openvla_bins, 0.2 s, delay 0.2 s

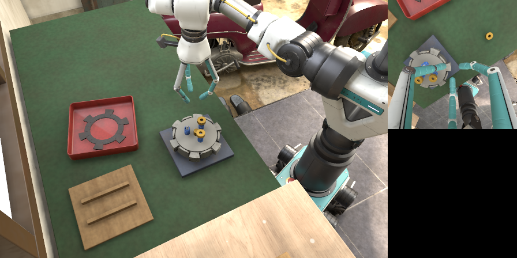R -2 -98 883, -1 60 80, 68 -58 45, 35, tips 0 -24 200, 21 12 199, -21 12 199. Camera 787, 2 -59 -81

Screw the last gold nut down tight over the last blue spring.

127 124 130 128 122 119 52 128 128 128 128 128 128 128 128 128
